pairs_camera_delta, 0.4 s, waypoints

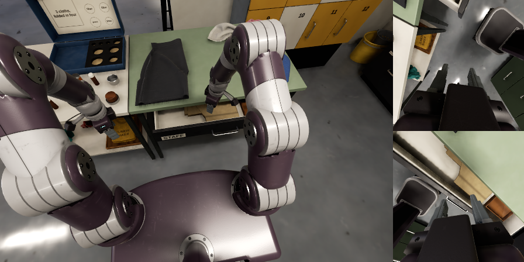R 78 -121 828, -3 34 94, 49 -82 31, 56. L -332 -2 698, 0 46 89, 46 79 -41, 50. Base. Head -10 62. Camera 878, 0 -47 -88

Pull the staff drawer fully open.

R: position x=+25 y=+29 z=+3 rotation rx=-4.7 ry=-8.9 rz=-23.2 grip=+3 | L: position x=-26 y=-7 z=+3 rotation rx=+0.3 ry=+5.2 rz=+10.0 | base forward=+0 left=+0 turn_left=+0.0
